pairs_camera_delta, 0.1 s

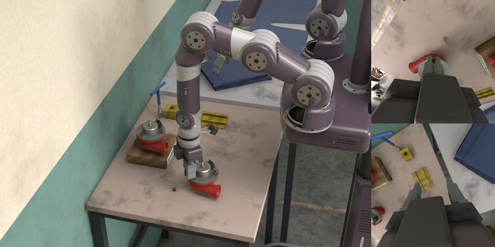R 129 -215 2095, -30 64 71, 52 -51 68, 66. L 13 155 1803, 2 81 59, -38 -54 75, 8. Base. Camera 1269, -3 -81 -59

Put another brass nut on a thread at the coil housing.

R: position x=+0 y=+0 z=+0 | L: position x=+0 y=+1 z=+2 rotation rx=+0.5 ry=+10.4 rz=+6.9 grip=-8 | base forward=+0 left=+0 turn_left=+0.0
